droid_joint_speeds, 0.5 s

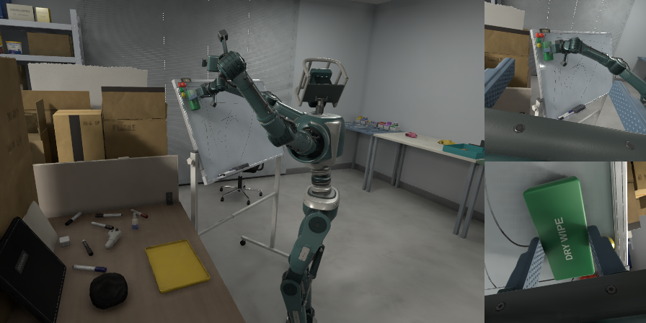R joints 114 -5 -89 42 48 -77 65, 709 -34 650, 86 -27 -42, 30 95 1, 51. L joints 147 73 -86 40 154 -105 136, 329 521 826, 49 -87 3, -87 -49 -4, 110. Torso joints 497. Base. Camera -85 1547 809, 29 -91 -28, -95 -31 4

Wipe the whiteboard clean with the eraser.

[0.11, 0.03, 0.00, -0.19, 0.13, 0.08, -0.23, 0.63, 0.00, 0.00, 0.00, -0.01, 0.00, -0.01, -0.01, 0.00, 0.001, 0.000, 0.000, 0.000]
